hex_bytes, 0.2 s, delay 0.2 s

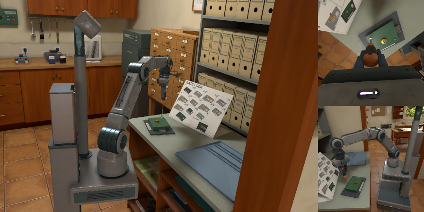R 63 540 1682, 0 100 0, -19 0 -98, 32. Base. Camera 750, 2 35 94, 100 -7 0

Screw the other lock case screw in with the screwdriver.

81580F8038017FF260CD2800800800
